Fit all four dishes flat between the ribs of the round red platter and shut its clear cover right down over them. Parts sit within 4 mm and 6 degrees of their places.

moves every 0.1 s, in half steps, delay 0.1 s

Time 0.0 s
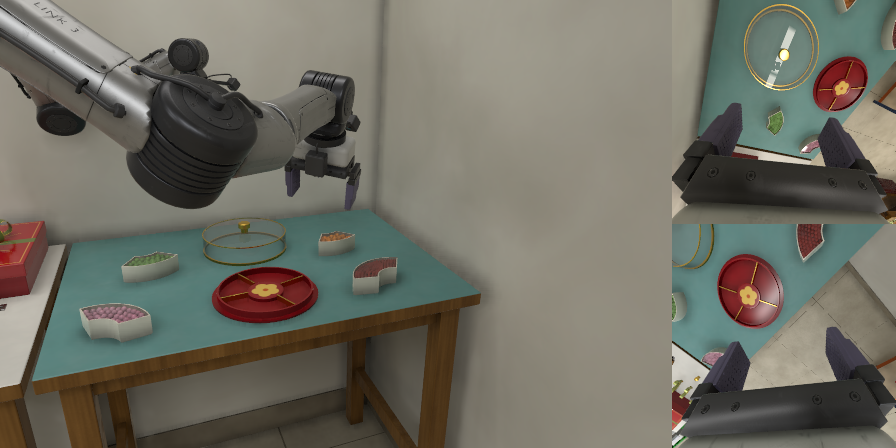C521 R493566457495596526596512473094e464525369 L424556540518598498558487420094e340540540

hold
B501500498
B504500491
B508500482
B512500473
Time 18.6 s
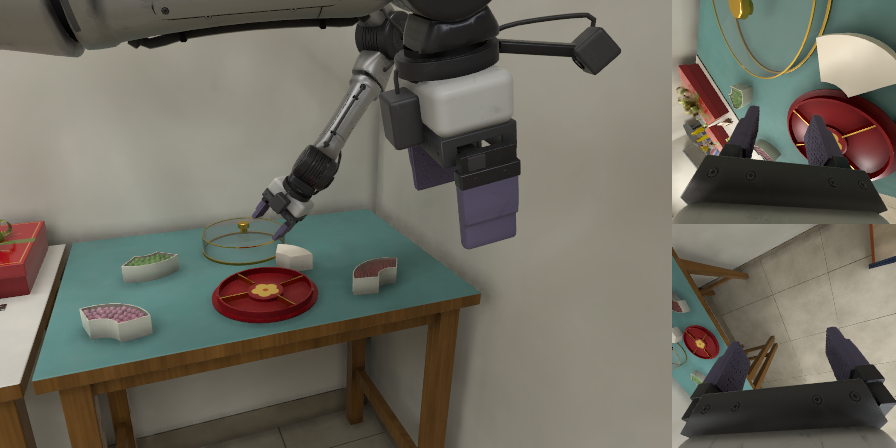C521 R524532344521596516519512403094e433491330 L460600510441579518566560455057e524499534

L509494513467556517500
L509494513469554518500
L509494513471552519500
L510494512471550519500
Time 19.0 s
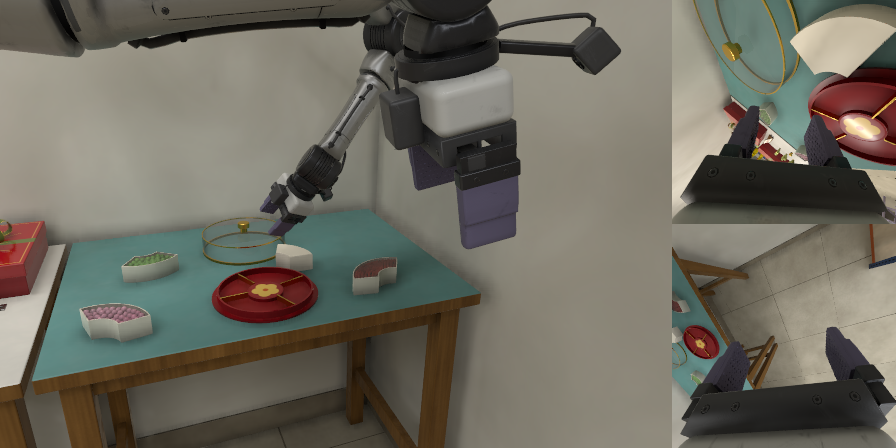C521 R524532344521596516519512403094e433491330 L462599512440576524537553424057e529498531

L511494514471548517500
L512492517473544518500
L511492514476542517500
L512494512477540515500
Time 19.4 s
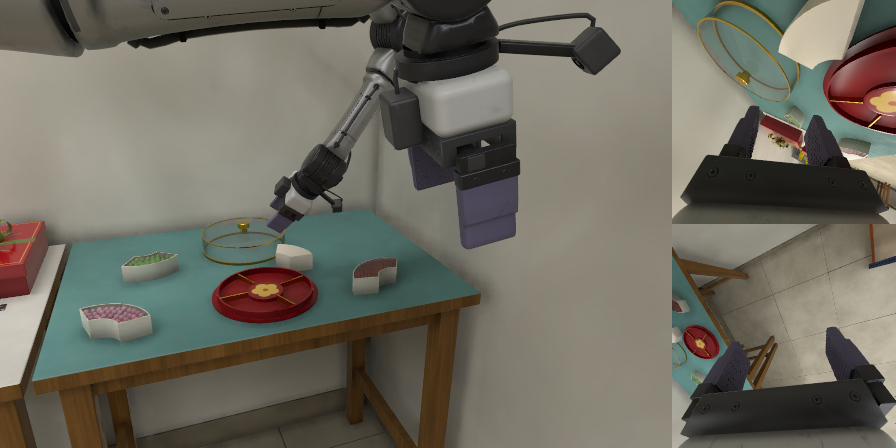C521 R524532344521596516519512403094e433491330 L465597516439573530496535406057e532497528

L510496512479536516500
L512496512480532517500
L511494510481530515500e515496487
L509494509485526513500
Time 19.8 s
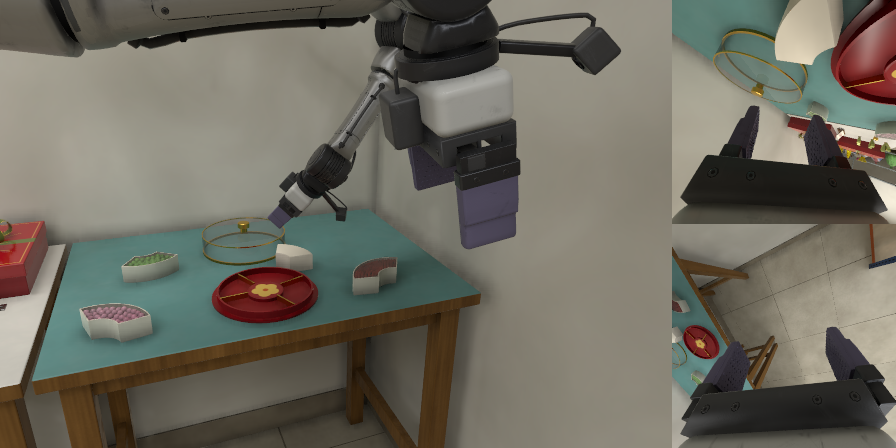C521 R524532344521596516519512403094e433491330 L467596518439571535467517407057e534496527

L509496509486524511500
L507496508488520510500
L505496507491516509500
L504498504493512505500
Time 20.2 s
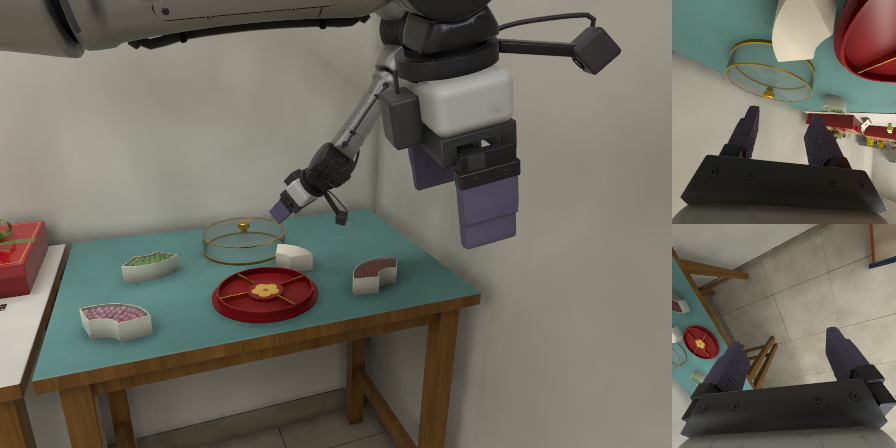C521 R524532344521596516519512403094e433491330 L469595520439570538451505413057e537495525

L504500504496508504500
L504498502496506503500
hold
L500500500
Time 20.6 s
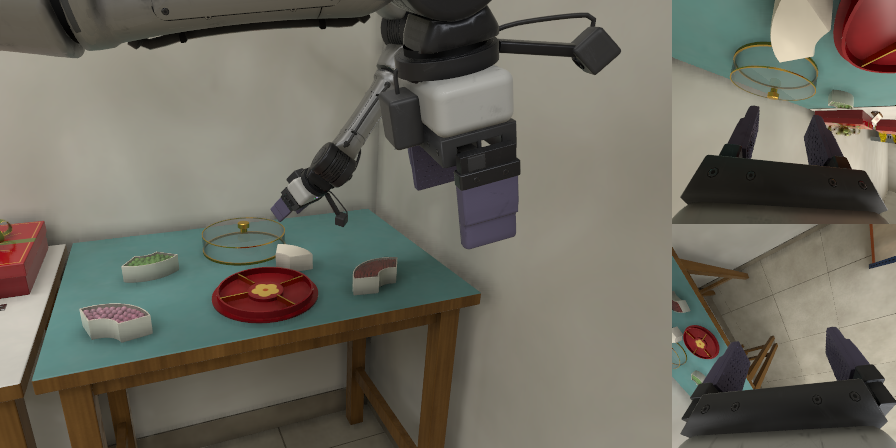C521 R524532344521596516519512403094e433491330 L469595521440570539446500416057e537495525

hold
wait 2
R500506500 L500506500
R500520500e500518500 L500520500e501520494
R500538500e500536500 L500538500e501538494
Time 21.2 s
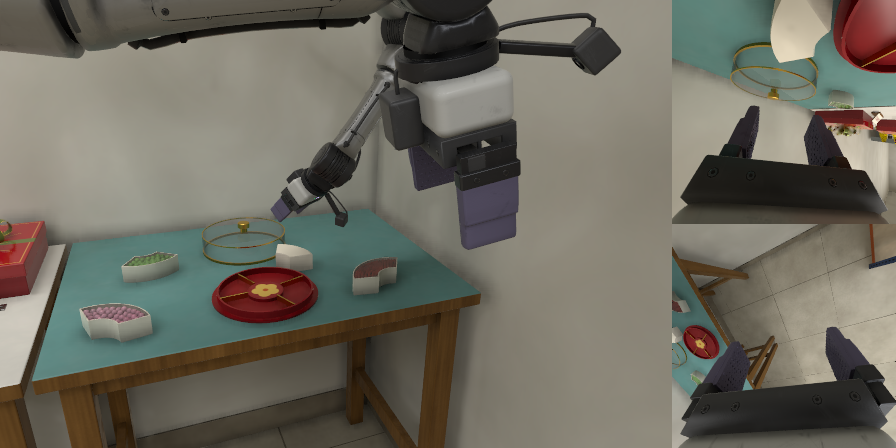C521 R524532344521596516519512403094e433491330 L469595521440570539446500416057e537495524

R500548500e499546502 L498548499e500548496
R500548500e499544502 L499548502e498546499
R500546500e500542500 L500544500e498544499
R500536500e501540498 L500536500e503538504
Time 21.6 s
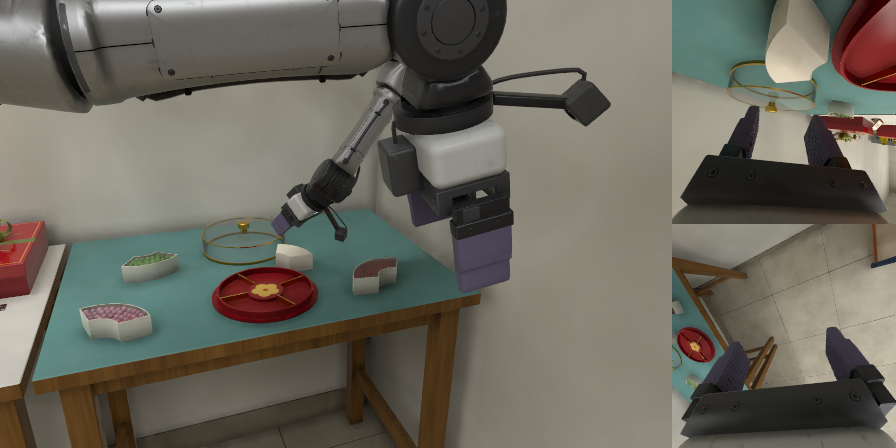C521 R524542344521596516519512403094e433500330 L469605521440570539446500416057e537504523

R500520500e499530497 L500520500e506526505
hold
hold
hold
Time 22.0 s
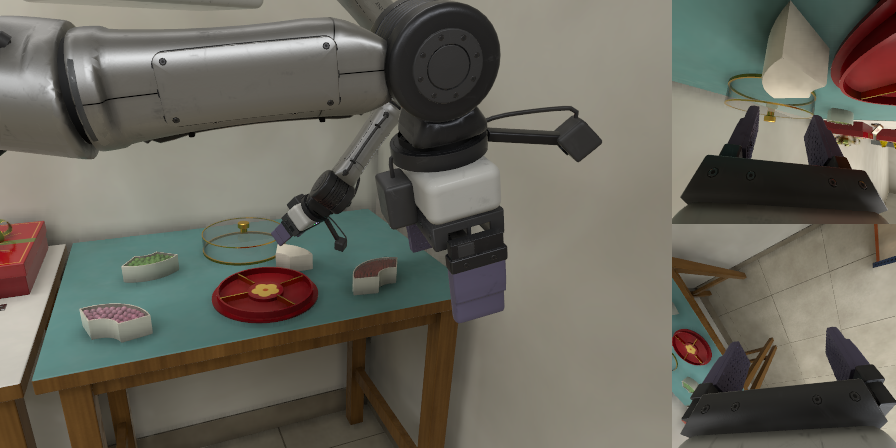C521 R524547344521596516519512403094e433506330 L469610521440570539446500416057e538510524

hold
L500502500500500500521
L501506498500498500500
L501510498
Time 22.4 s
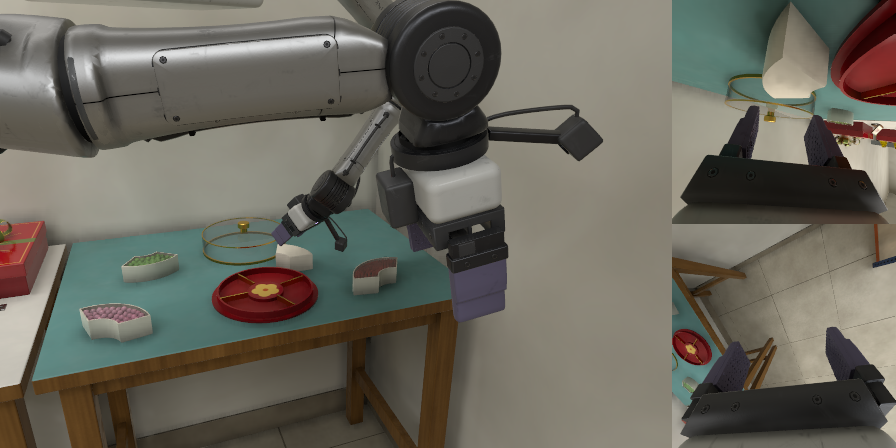C521 R524547344521596516519512403094e433506330 L469610521440570539446500416057e538510524

L501514498502498501500
L500514500
L500514500
L500514500
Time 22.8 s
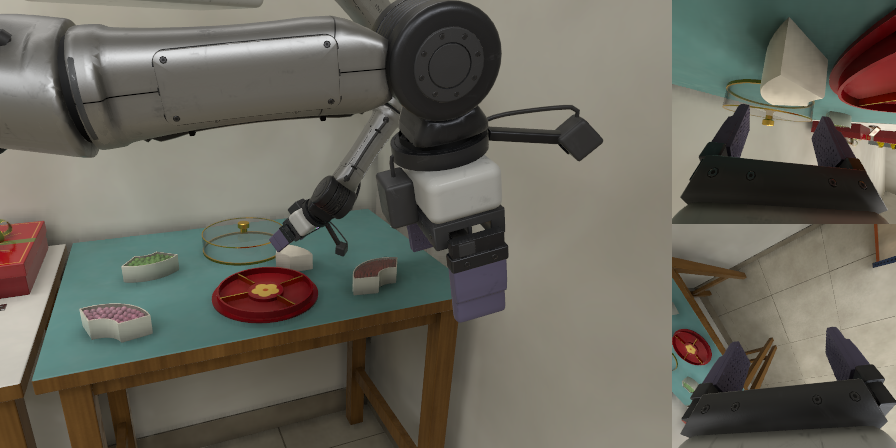C521 R524547344521596516519512403094e433506330 L470612521439569539447501415077e537511523

L501514498
L500514500
L502518501
L502520501
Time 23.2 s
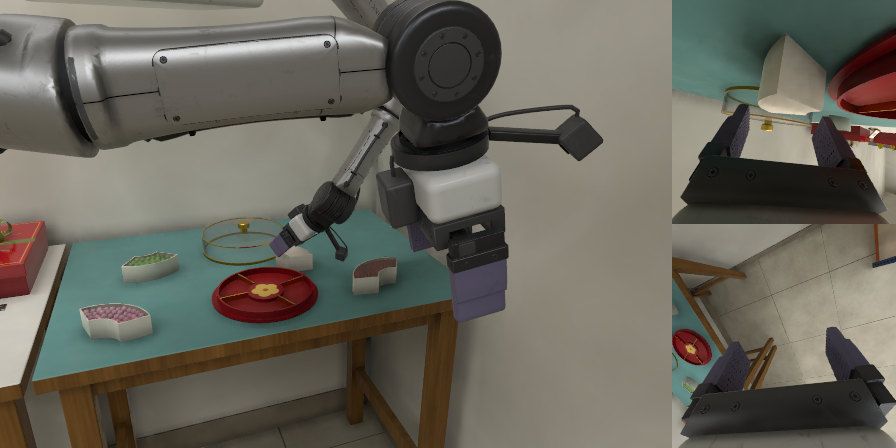C521 R524547344521596516519512403094e433506330 L469615521439569538447500415078e535513522

L500522500
L497522501
L500520500
L501516498
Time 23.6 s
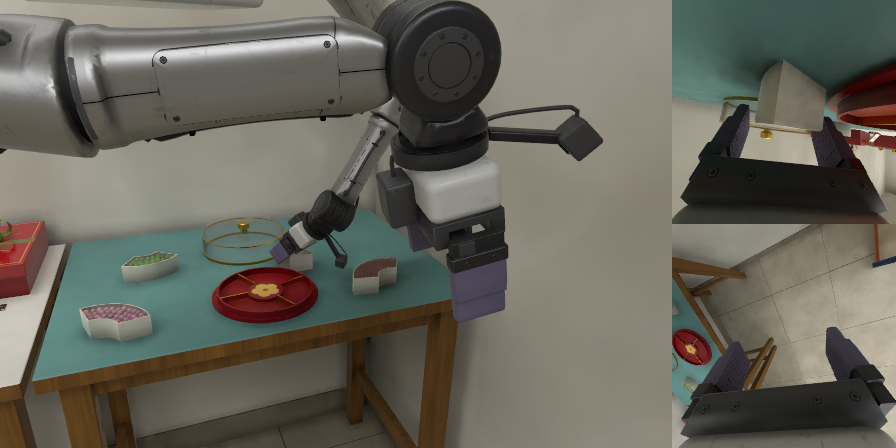C521 R524547344521596516519512403094e433506330 L469621521439569539447501415078e533516520

L501510498
hold
hold
hold
L500500500500500500479
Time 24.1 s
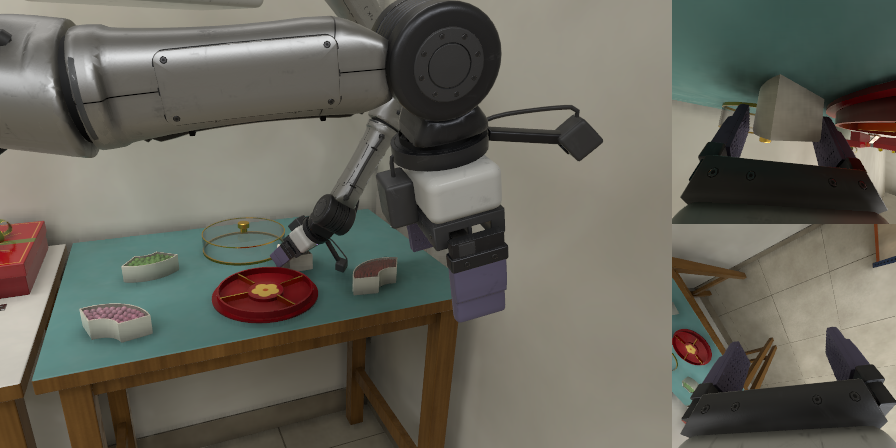C521 R524547344521596516519512403094e433506330 L470622521439569538447500415078e532518519

hold
hold
hold
hold
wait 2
